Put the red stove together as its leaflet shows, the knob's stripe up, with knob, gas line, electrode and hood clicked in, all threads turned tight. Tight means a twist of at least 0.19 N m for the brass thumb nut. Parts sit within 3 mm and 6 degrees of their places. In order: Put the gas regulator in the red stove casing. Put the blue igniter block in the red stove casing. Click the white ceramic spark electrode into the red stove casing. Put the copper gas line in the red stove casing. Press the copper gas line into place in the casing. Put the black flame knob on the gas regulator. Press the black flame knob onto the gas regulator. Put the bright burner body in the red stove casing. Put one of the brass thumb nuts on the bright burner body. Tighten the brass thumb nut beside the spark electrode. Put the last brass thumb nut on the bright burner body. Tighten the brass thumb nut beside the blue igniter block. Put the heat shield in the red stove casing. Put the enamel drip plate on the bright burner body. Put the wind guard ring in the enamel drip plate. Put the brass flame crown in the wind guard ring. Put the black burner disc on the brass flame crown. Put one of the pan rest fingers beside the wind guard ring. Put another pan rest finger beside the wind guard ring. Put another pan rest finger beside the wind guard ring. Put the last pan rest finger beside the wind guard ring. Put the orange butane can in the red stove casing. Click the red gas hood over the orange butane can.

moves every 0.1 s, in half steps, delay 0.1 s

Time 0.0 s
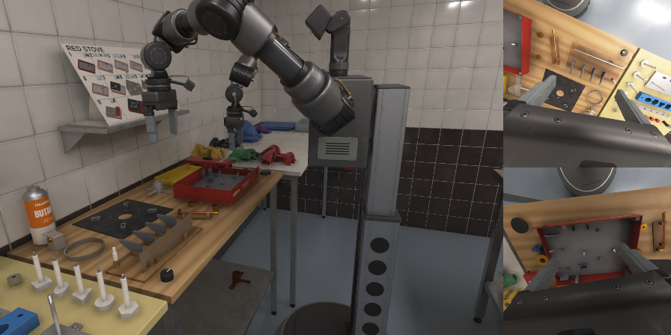C519 R482585571500600500477500403110e513474610 L437552468500600500477500403110e487475431

hold
R501498504500512500500
R505498511500530500500
R507496519501550502500e500514537
R511496524501562502500e501516543
R512494528501570502500
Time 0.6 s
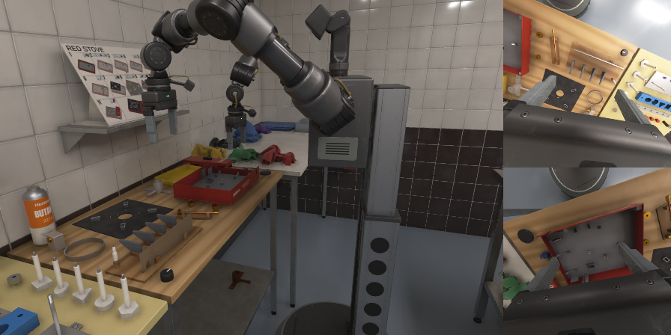C519 R483584574499600500450500413110e514476615 L437552468500600500477500403110e487475431

R512494528501574502500e507512542
R511492526501576502500e506518546
R511494526501576502500
R510494530501574502500
R510494528501574504500
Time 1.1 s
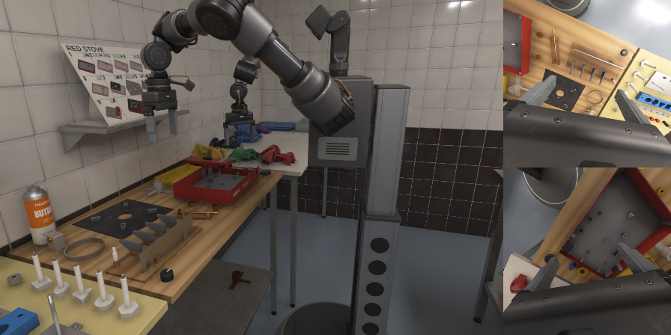C519 R486583581498600501408499460110e516479625 L437552468500600500477500403110e487475431

R512494528499576504500
R512494528499576502500e517496524
R512494528499576502500
R512494528499574502500
R511494526499574504500
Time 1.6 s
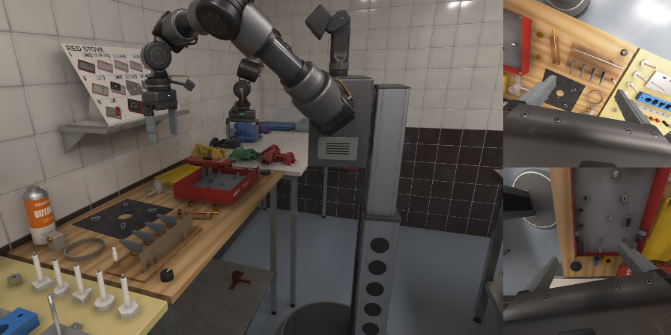C519 R488581588496600502403496523110e520479631 L437552468500600500477500403110e487475431

R512492528499574504500
R512494528499576502500e520496521
R512494528497576503500e520496521
R512494528497574505500e520496521
R512492528497574505500e521498523
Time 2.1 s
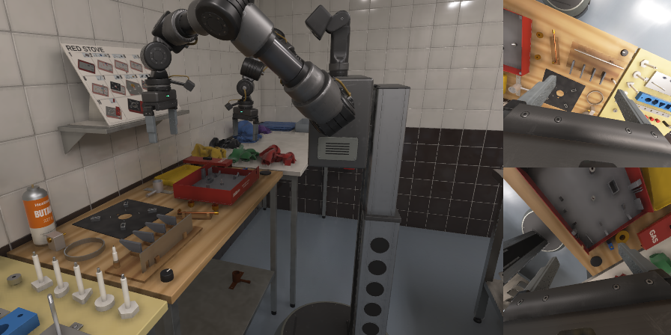C519 R491579595495600503436494577110e525478637 L437552468500600500477500403110e487475431

R512494528497574505500e520500521
R510494528497576505500e520500521
R512494528497574505500e520500521
R511494526497574503500e517512531
R511494526497574503500e516520535
